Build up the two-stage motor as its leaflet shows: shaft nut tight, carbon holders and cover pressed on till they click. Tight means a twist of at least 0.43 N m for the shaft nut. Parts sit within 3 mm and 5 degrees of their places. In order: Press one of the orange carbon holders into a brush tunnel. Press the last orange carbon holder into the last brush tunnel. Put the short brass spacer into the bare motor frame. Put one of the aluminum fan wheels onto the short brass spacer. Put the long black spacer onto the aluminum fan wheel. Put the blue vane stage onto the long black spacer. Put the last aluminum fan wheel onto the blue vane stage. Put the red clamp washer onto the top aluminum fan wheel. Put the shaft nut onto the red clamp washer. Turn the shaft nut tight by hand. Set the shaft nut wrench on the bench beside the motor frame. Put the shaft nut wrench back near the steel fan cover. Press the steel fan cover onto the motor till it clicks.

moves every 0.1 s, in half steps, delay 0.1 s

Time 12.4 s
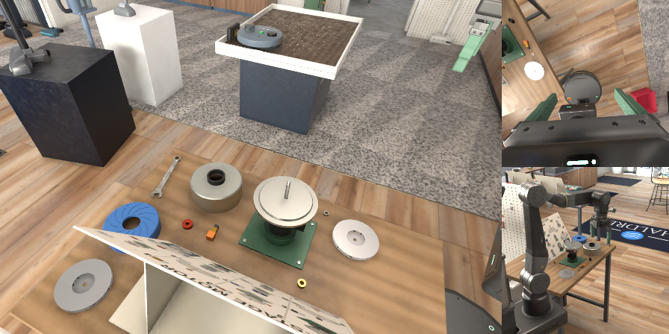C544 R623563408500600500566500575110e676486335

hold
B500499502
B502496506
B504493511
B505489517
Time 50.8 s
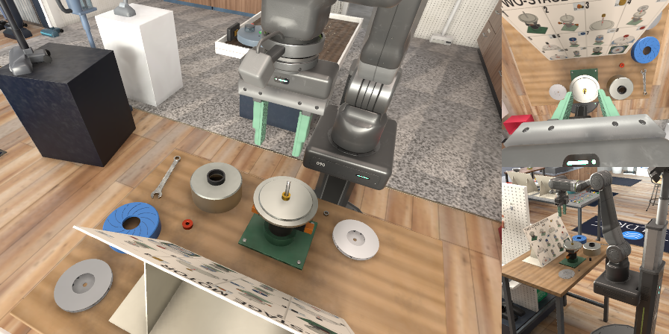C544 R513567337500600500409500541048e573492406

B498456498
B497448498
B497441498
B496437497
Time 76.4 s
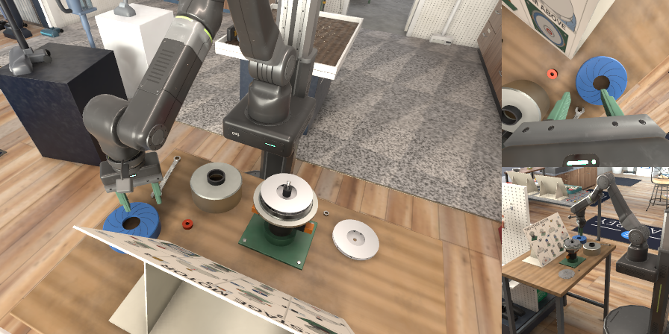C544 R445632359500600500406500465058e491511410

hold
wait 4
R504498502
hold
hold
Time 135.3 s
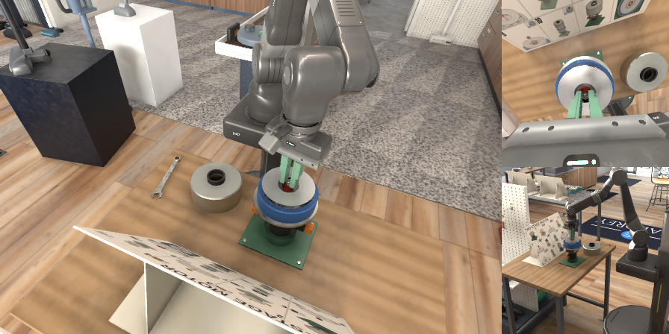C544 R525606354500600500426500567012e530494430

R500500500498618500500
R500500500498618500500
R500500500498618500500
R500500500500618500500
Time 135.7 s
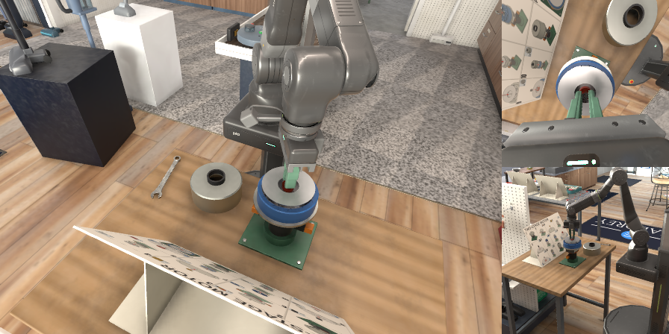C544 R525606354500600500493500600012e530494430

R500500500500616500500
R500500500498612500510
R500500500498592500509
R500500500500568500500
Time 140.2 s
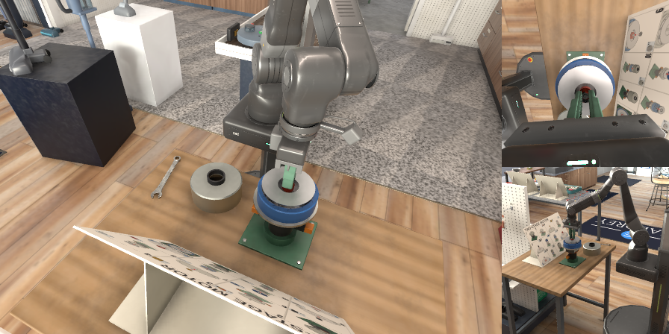C544 R525606354500600500457500410012e530494430

R502498498498620500500
R502498498498620500500
R502498498498620500500
R502498498498620500500
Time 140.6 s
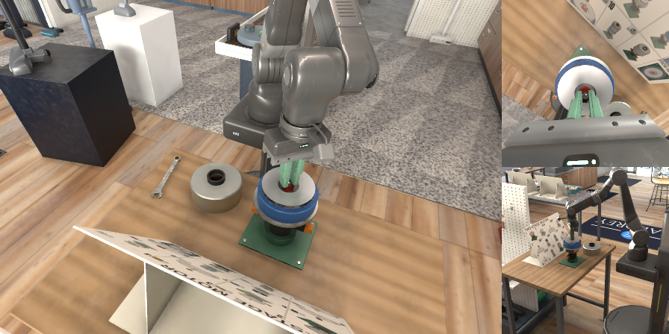C544 R525606355500600501403500475012e530494430

R500498498498618500500
R500498498498618500500
R500498498498620500500
R500498498498620500500
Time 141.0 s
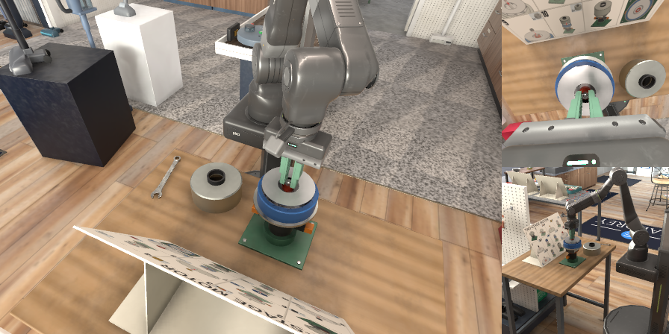C544 R525606355500600501418500558012e530494430

R500498498498620500500
R500498498498620502500
R500498498498620502500
R500498500498620500500
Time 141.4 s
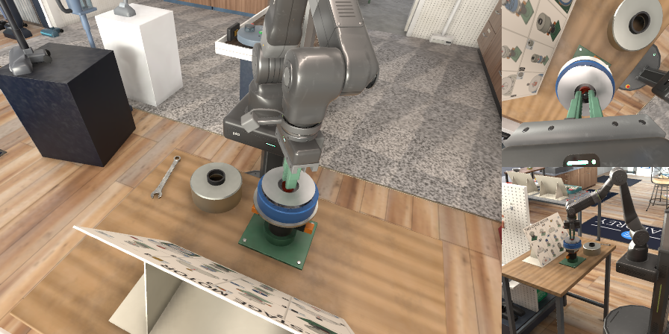C544 R525606354500600500492500600012e530494430

R500498500498620500500
R500498500498620500500
R500498500498614500510
R500498500498592500509
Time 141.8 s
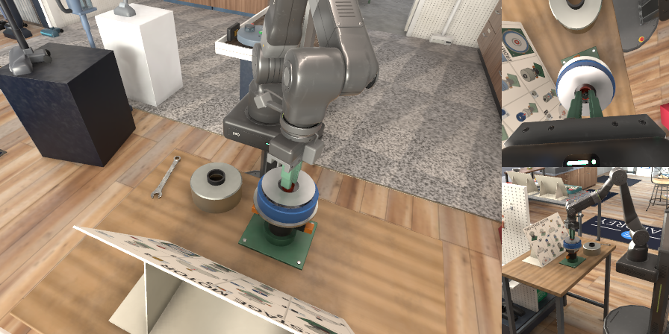C544 R525606354500600500572500569012e530494430

R500498500500566500500
R500498500500536500500
R500500502
hold
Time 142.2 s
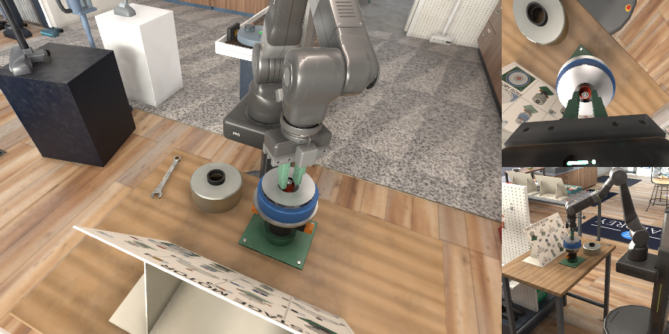C544 R525606354500600500594500534021e530494430

hold
hold
hold
R500498502500476500500
R500498502500448500500
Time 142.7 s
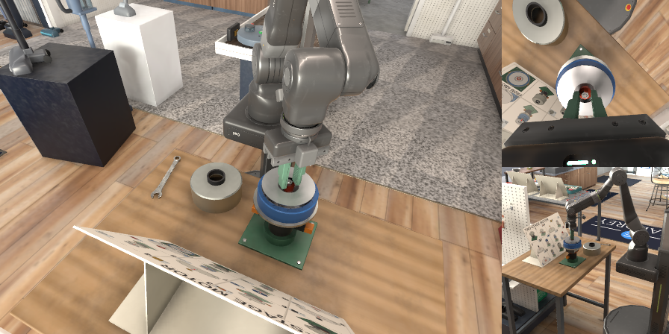C544 R525606354500600500593500536021e530494430

R498498502500418500500
R498500502500396500500
R500500502500386500500
R500498502500384500500
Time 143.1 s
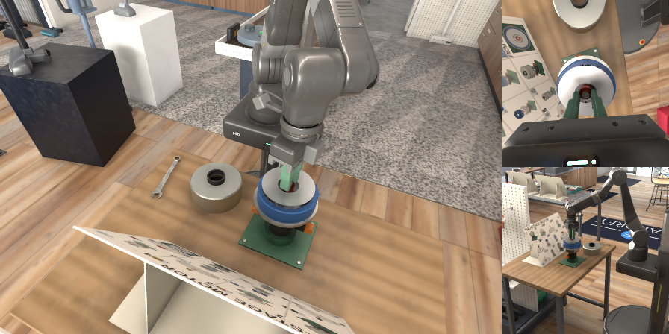C544 R525606354500600500552500586021e530494430

R500498502500384500500
R500498502500384500500
R500500502500382500500
R498498502500382500500
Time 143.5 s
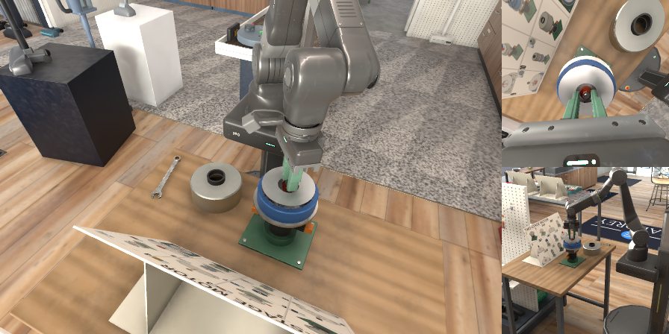C544 R526606354500600500468500595021e530494430

R498498502500384500500
R500498502500384500500
R500500502500384500500
R500500502500382500500
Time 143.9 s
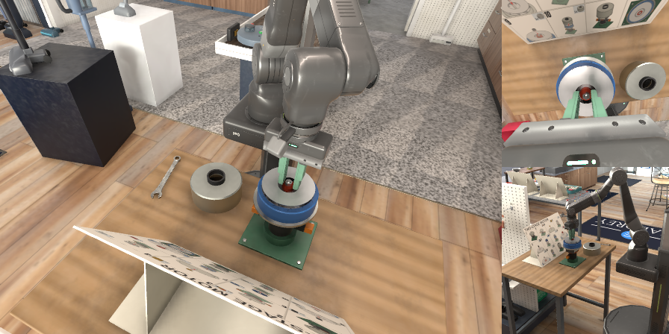C544 R526606354500600500407500537021e530494430

R500498504500382500500
R500498504500384500500
R498498502500384500500
R498500502500382500500
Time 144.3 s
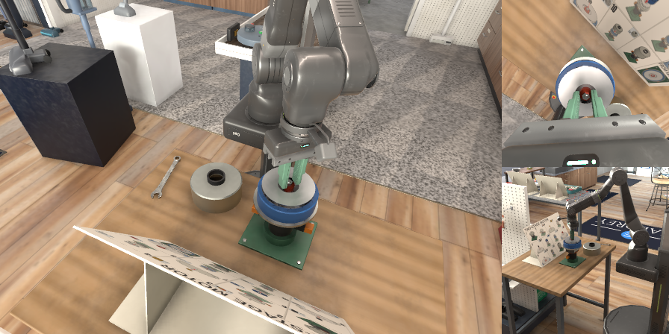C544 R526606354500600500412500452021e530494430

R500500502500382502500
R500498502500384502500
R500498502500384500500
R498498502500384500500
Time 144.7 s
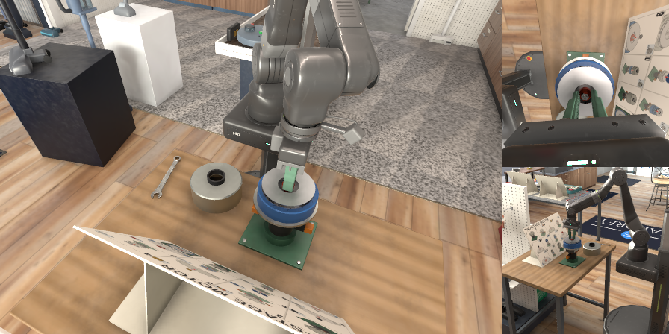C544 R525606354500600500480500402021e530494430

R500498502500382500500
R500498502500386500479
R500500502500408500500
R498500502500434500500
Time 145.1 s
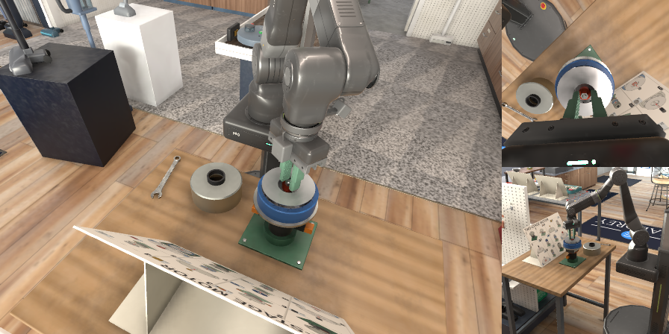C544 R526606354500600500553500415021e530494430

R500498502500464500500
hold
hold
hold
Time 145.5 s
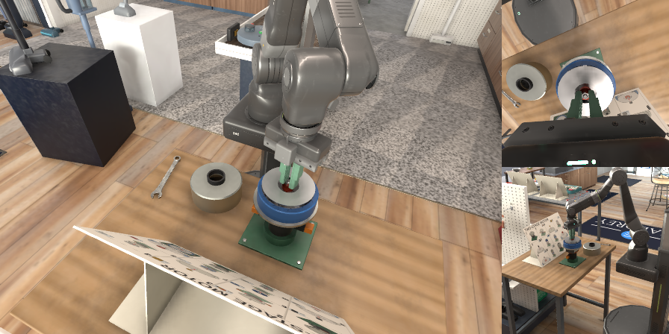C544 R525606354500600500577500436012e530494430

hold
R502498500498522500500
R502498500498548500500
R502498500500576500500
R502498500500598498500
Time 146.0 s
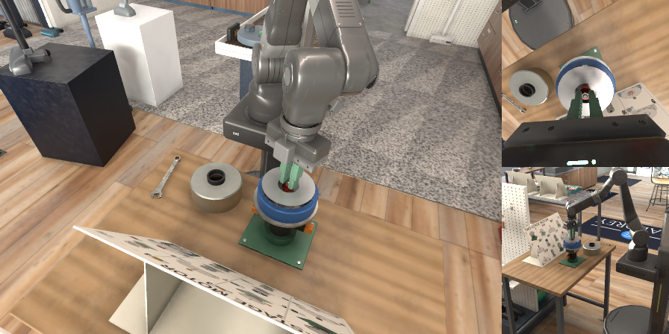C544 R525606354499600500565500424012e530494430

R502498500498608498500
R502498500498610500500
R502498500498610500500
R502498500498610500500
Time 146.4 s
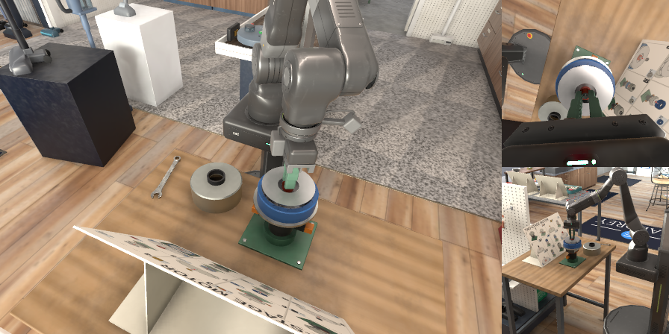C544 R525606354500600500496500400012e530494430

R502498498498610500500
R502498498498610500500
R502498498498612500500
R502498498498608500500
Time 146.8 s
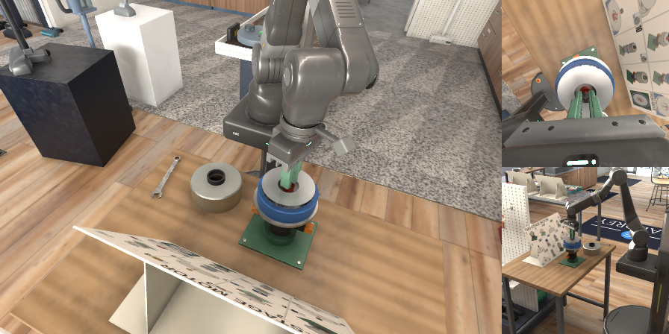C544 R525606355499600500425500433012e530494430

R502498498498588500500
R502498498498568500500
R500498498498566500500
R500498498498574500500
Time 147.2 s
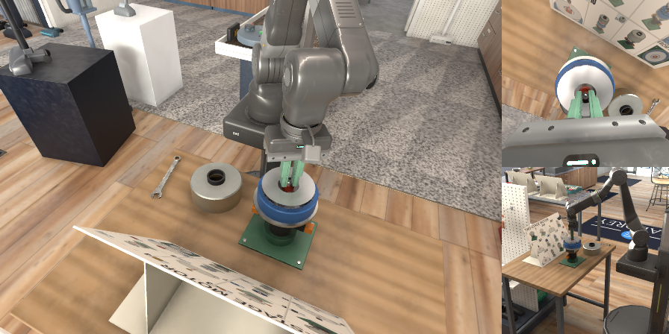C544 R525606355499600500400500492012e530494430

R500498498498578500500
R500498498498578500500
R500498498498578500500
R500498498498578500500
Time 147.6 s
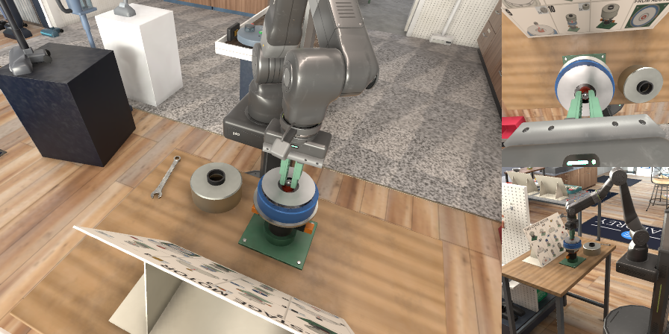C544 R525606355500600501411500545012e530494430

R500498498498578500500
R500498498498578500500
R500498498498578500500
R500498498498578502500
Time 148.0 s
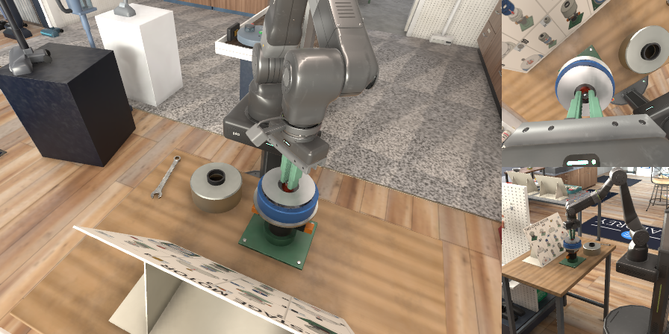C544 R525606354500600501449500586012e530494430

R500498498498578502500
R500498500498578500500
R500498500498578500500
R500498500498578500500
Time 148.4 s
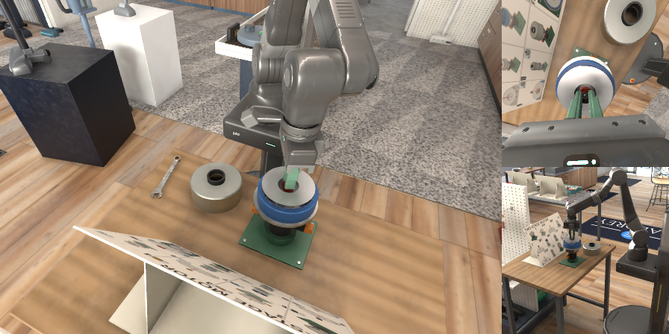C544 R525606354500600500503500600012e530494430

R500498500498576500500
R500498500498574500500
R500498502500490500500
hold
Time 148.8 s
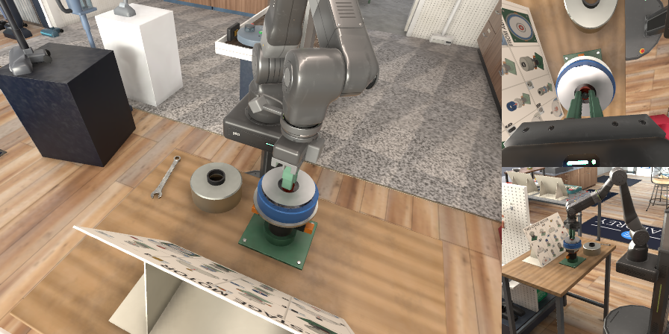C544 R525606354500600500554500584013e530494430

hold
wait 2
R498498502500500500510
R498498502500500500509
hold
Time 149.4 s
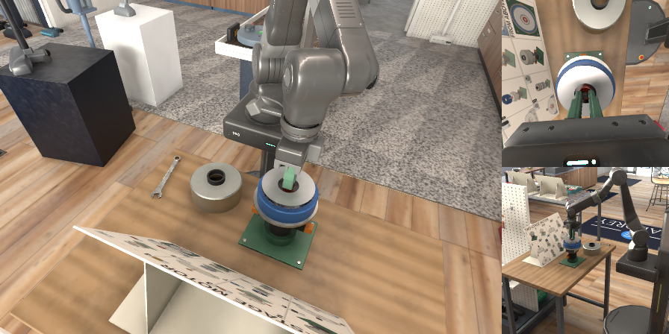C544 R525606354500600500539500592012e530494430

hold
R500498502
R500484502
R498468504500502500500
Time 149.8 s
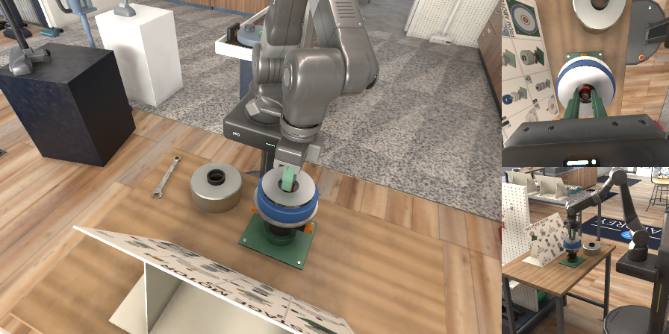C544 R525606354500600500539500592021e530494430

R474460517500514500500
R445464531500530500515
R415488544500542500500
R398514554500546500500
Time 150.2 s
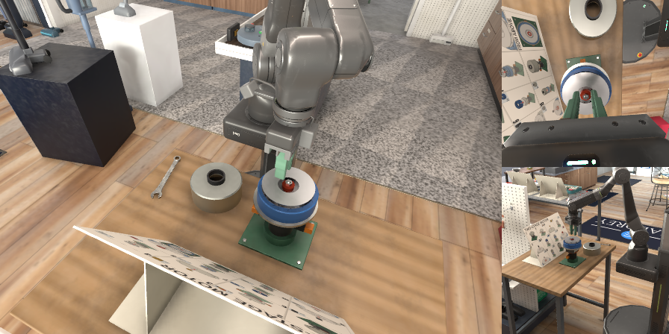C544 R520599357500600500549500587021e527492436

R392530555500548500500
R394538556500550500500
R396546554500550502500
R396550554500550502500
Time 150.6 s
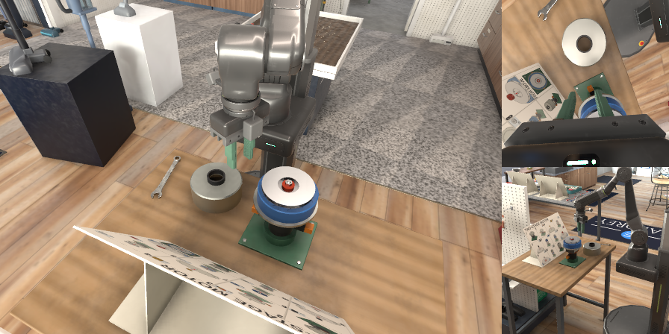C544 R497605369501600500577499564036e520491439

R398556550500550502500
R401562548500550500500
R401566546500550500500
R401568546500550502500
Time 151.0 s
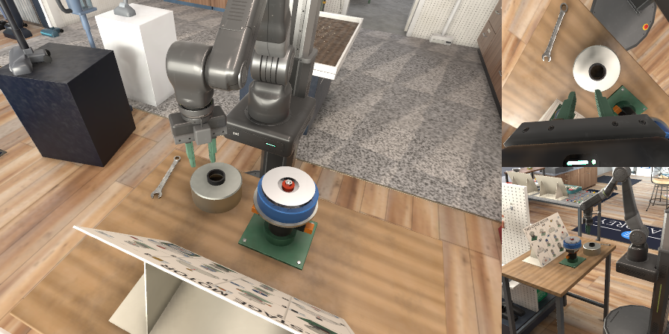C544 R478615378501600500593500536036e511493435

R403568546502550502500
R407566545502548502500
R420556538500540502500
R439544528500532502500
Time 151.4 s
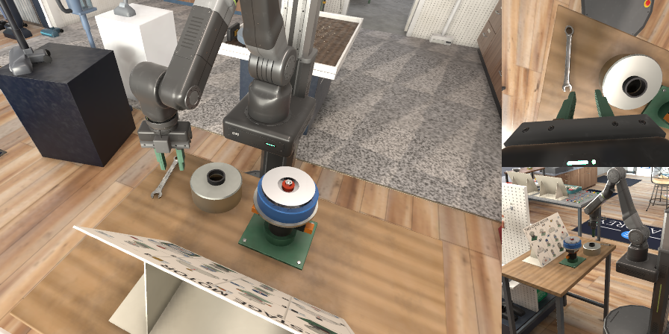C544 R457629388501600500600499499036e496499427

R462528518500520502500
R479514512500510502500
R491504505500504502500
hold
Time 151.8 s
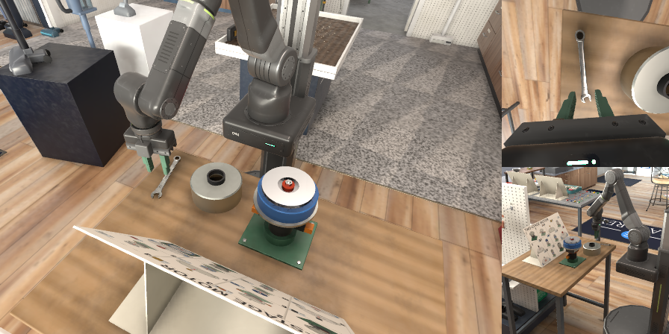C544 R445638393500600500598500478036e488503424

hold
hold
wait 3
R504498500
hold
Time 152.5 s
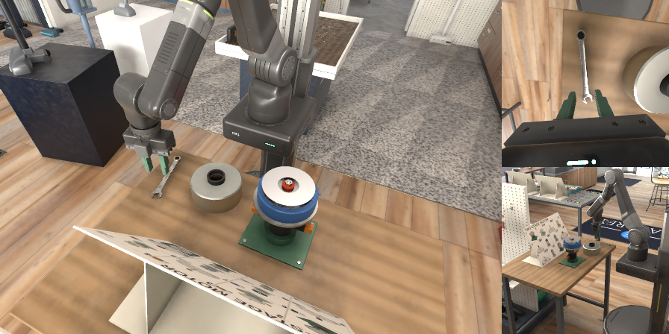C544 R445638393500600500597500478036e488504424

hold
hold
R504534502
R506564503
R504562502
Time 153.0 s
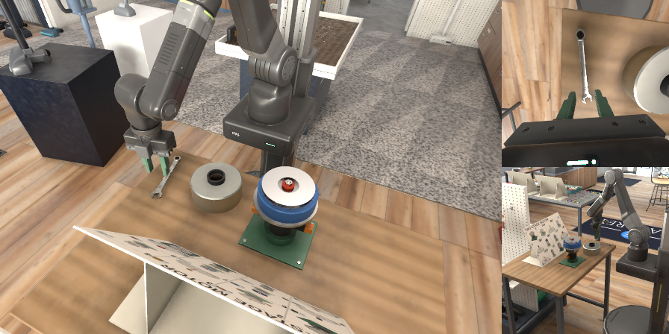C544 R445641393500600500597500478036e487505422

R502542500
R502524502
R502512502498500500464
hold
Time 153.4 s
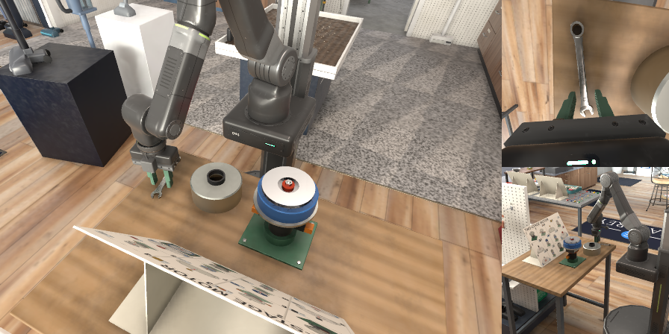C544 R445651393500600500597500478036e482511416

R500500500500500500500
R500500500
hold
hold
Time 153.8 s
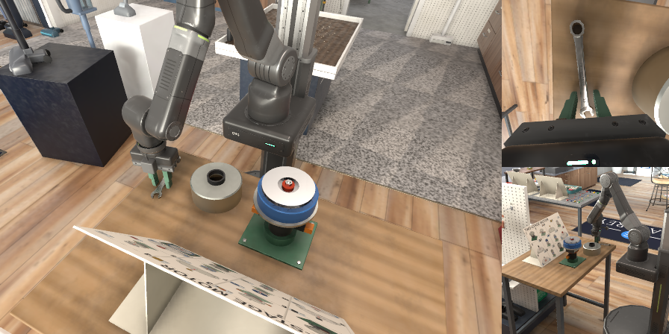C544 R445652393500600500597500478019e482511416

hold
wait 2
R502476500
R504454500500496500500
R517434494500480500500
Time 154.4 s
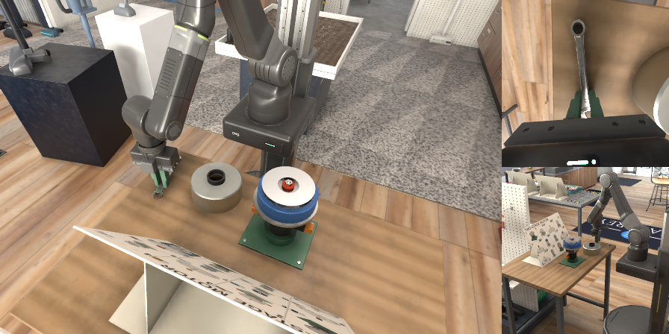C544 R445650393500600500597500478014e483510417

R534422483500460500500
R557416470500440500500
R576416462500428500500
R587420457500422500500
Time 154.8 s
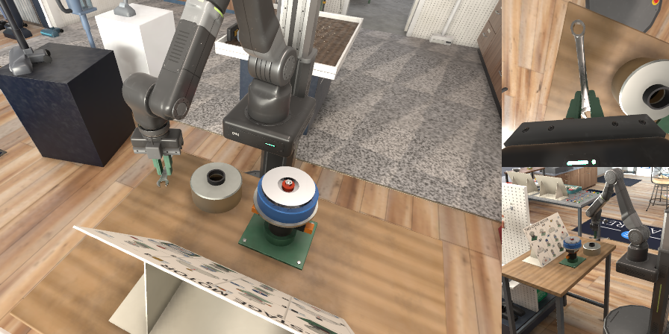C544 R452635390500600500600500505014e494501425

R589424455500422500500
R589426453500422498500
R590428449500422498500
R590432445500422498500
